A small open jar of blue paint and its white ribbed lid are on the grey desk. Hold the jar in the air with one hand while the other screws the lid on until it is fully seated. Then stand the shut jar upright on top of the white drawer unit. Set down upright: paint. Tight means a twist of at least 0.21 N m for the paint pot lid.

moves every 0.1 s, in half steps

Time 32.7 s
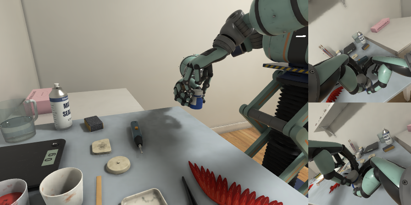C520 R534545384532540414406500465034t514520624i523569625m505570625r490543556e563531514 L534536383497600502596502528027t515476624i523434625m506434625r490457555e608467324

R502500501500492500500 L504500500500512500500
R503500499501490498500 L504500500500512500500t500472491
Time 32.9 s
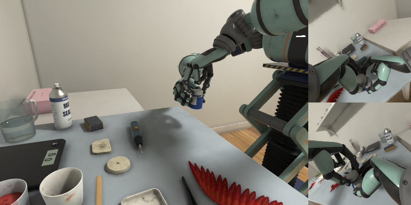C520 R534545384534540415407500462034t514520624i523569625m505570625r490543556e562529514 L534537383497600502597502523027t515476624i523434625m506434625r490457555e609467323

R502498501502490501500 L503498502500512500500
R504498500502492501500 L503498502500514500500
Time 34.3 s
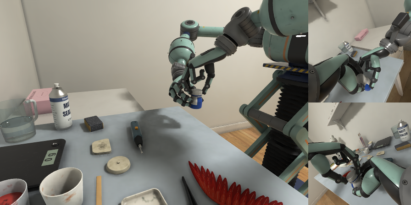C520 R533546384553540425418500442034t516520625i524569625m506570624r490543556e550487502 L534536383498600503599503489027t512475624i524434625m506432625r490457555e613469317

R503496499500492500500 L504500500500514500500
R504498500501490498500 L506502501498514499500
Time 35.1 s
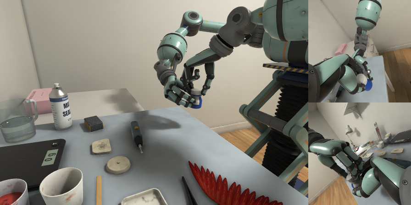C520 R533545383577540451447499415034t515520625i523569625m506570624r490543556e548481483 L534536383499600503576503435027t514475624i524434625m506433625r490457555e615479312

R502500497503474499500e495544446 L506504501501540498500
R503500499503486499500 L506504501499522497500
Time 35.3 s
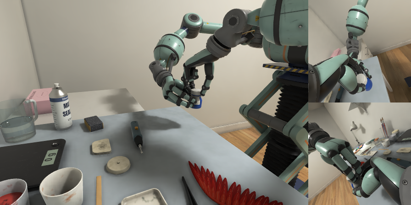C520 R533545383582541459456499410034t515520625i523569625m506570624r490543556e548483479 L534536383500600504565503424027t514475624i524434625m506433625r490457555e614483312

L508502502
hold
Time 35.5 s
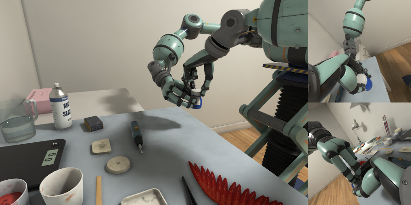C520 R533545383583541461457500410034t515520625i523569625m506570624r490543556e548484478 L534537383500600504563503422027t514475624i524434625m506433625r490457555e614484312

hold
L503502502501516498500
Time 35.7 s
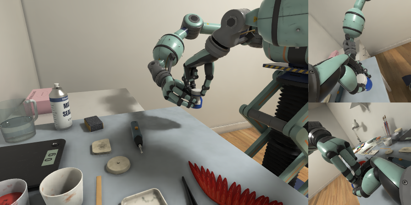C520 R533545383583541461457500409034t515520625i523569625m506570624r490543556e548484478 L535536383500600504563503422027t514475624i524434625m506433625r490457555e614484312

L502502501501534498500
L502502504498542499500
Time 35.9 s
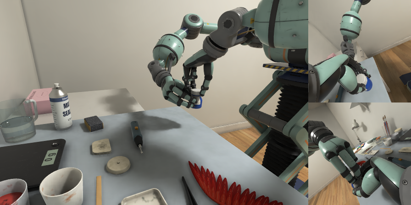C520 R533545383583541461457500410034t515520625i523569625m506570624r490543556e548484478 L534536383501600504553503415027t514476624i524434625m506433625r490457555e612487313

L502502504498542499500
L505500503500542500500
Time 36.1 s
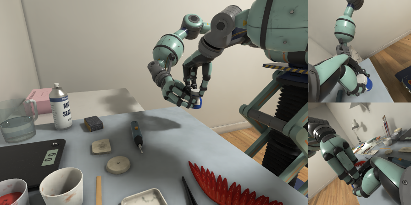C520 R533545383583541461457500410034t515520625i523569625m506570624r490543556e548484478 L534537383501600503539502408027t515476625i524435625m506434625r490457555e610490315

L505500503500542500500
L505500503500542500500e465520542
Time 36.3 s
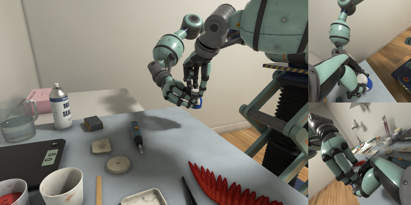C520 R533545383582541461457500410034t515520625i523569625m506569624r490543556e548484478 L534537383501600503524503403027t517476625i523435625m506435625r490457555e608492318

L505500503501542498500t499471490m500511495
L505500503498542499500
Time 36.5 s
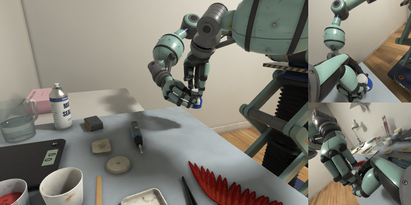C520 R533545383582541461457500410034t516520625i523569625m506569624r490543556e548483478 L534536384502600503508503400026t519476625i523435625m506436625r490457555e605493321

L506502501498540499500
Rt502531490i499487496m500490497 L506500501500530500500t495471490m501509497
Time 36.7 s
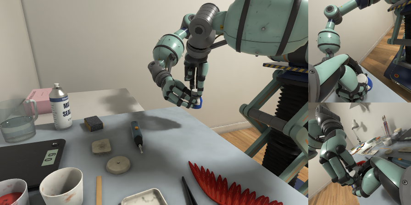C520 R533546383582541460457500410034t516519625i523568625m506569624r490543556e548484478 L534537384503600503494503400026t520476625i523435625m506436624r490457555e602494325

L506500501500520500500
L506498501498516499500t493471490
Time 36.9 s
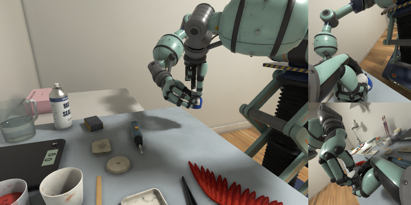C520 R533546383582541460457500410034t516519625i524568625m506569624r490543556e548484478 L534537384503600503486503401026t520476625i523435625m506436624r490457555e601494326

L506498501498516499500
R503498502500500500500 L504498500500498500500t492471490
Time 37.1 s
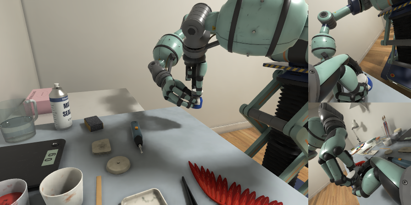C520 R533545383582541460457500410034t517519625i524568625m506569624r490543556e548483479 L534537383503600503481503402026t520476625i523434625m506436624r490457555e600494328

Rt500531491
R504498500 Lt491471490
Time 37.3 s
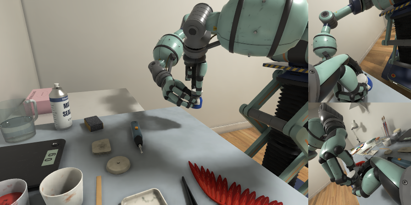C520 R533545383582541460456500410034t517520625i524568625m506569624r490543556e548483479 L534537383503600503485504401026t519476625i523434625m506436625r490457555e601495327

hold
R503498502
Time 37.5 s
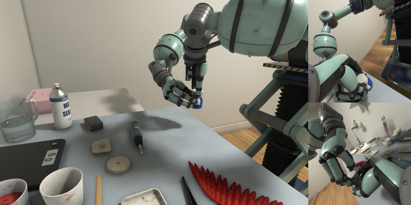C520 R533545383582541460456500410034t517519625i524568625m506569624r490543556e548483479 L534537383503600503485504401026t518476625i523434625m506435625r490457555e601495327

Lt493475492i499513496m500508497
L506500501500492500500t496489498i499506499m500504499
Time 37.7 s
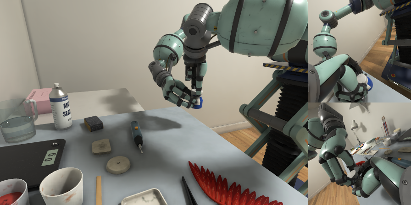C520 R533546383582541460456500410034t517519625i524568625m506569624r490543556e548483479 L534537383503600503485503401027t518476625i523434625m506435625r490457555e601495327

L505498503500478500500t500501500i499500500m500501500
L503496502500470500500i500499500m500499500
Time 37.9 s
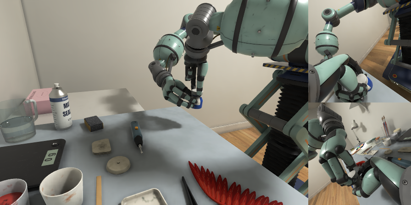C520 R533545383582541460456500410034t515520625i524568625m506569624r490543556e548483479 L534537384503600503493503400028t518478625i523434626m506435625r490457555e602495325

L503492499499470502500
L503474499499480502500t499500500i500499500m500499500
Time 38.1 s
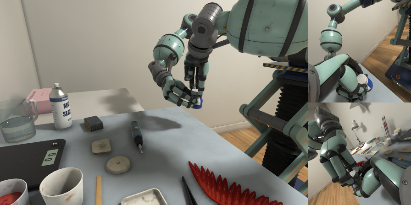C520 R533545383582541460456500410034t515520625i524568625m506569624r490543556e548483479 L534536384502600503505503400031t518479625i523433626m506434625r490457555e604494322

R502500504 L503452499500492500500t500501500i500498500m500498500e494476510
R491500515500506500500 L504440498500486500500t499504499i500494499m500493499r500501502
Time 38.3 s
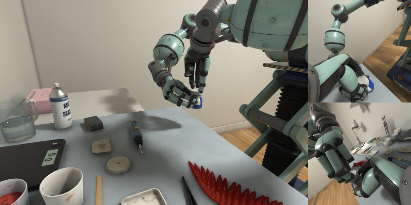C520 R533545383582541460457500410034t514520625i524569625m506570625r490543556e548484479 L534531383502600503509503400032t518479625i523432626m506433625r490457555e605491321

R474498531500514500500e497528524 L507440492499474502500t498507500i500491500m500490500r500502506
R453498551500524500500e499538556 L513446482497468501500t498508500i500489500m500488500r500502507
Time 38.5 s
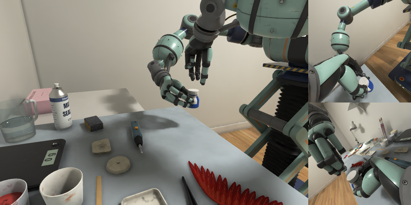C520 R530545386580541456452500412034t514520625i524569625m506570625r490543556e548484483 L535525382502600503518503402040t517482624i523427625m506427625r490458558e607487319

R435502568500534500500e501546571 L517450473498464499500t498508500i500490500m500490500r500502506
R426502577500538500500 L520462463500464500500i500493500m500493500r500501505
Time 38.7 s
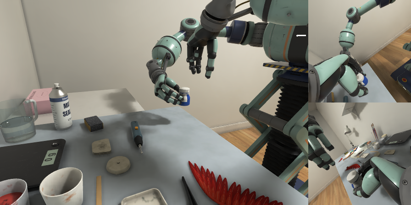C520 R522546392574541447442500419034t514520625i524569625m506570625r490543556e548488493 L536520379502600502531502405052t516487625i523420625m506420625r490459562e611483315

R428500576500538500500 L524468456499466502500
R428498573499538502500 L526476450497466501500t499501500
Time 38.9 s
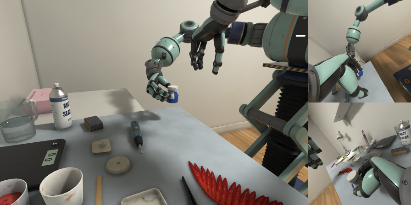C520 R513546400566541436430500428034t514520625i524569625m506570625r490543556e550489501 L538517375501600502544502410058t516490624i523417625m506417625r490460565e617481310

R429498571499538502500 L526482450498466499500r500500501
R429500574500538500500 L527486451498466499500
